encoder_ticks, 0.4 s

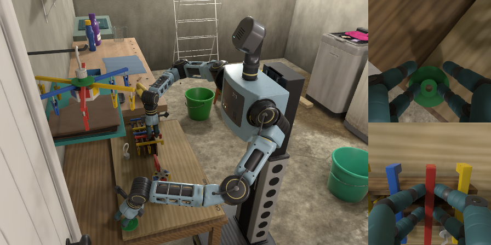R joints 65 63 -79 113 75 -84 -40, 425 -256 888, 0 0 -100, 0 100 0, 6, tips 19 -10 131, 19 12 131, -19 10 130, -19 -12 130. L joints 49 34 -47 69 -115 71 -121, 616 210 858, 26 -32 -91, -77 -63 0, 33, tips 19 25 131, 19 -24 131, -19 -20 133, -19 18 133. Torso joints 722. Base. Camera 612 944 1750, -24 -80 -54, -96 28 1
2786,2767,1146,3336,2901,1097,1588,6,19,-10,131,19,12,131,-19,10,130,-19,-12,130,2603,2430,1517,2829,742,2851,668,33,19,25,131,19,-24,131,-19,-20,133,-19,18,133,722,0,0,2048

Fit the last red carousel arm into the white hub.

2893,2728,1197,3380,2992,972,1567,0,19,9,120,19,-19,113,-19,-18,113,-19,16,113,2603,2429,1517,2827,742,2850,667,33,19,25,131,19,-25,131,-19,-12,131,-19,9,130,722,0,0,2048
